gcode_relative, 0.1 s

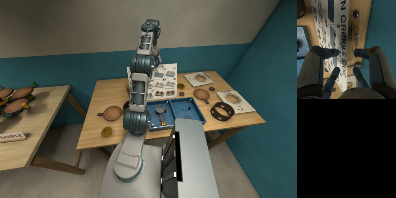R 17 -669 289, -1 -21 -98, -49 -85 19, 62, tips 0 -41 157, 40 0 158, 0 40 157, -41 0 158. Base. Head -83 49. Camera -50 86 714, 9 -65 -75, -99 -13 0

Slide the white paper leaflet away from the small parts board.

G91 G1 X-0.3 Y0.4 Z-4.1 A0.0 B0.0 C0.0 S60.4
M100 (thumb) 0.0 2.0 0.6
M100 (index) -2.4 0.0 0.0
M100 (middle) 0.0 -2.2 0.5
M100 (ring) 2.0 0.0 0.2
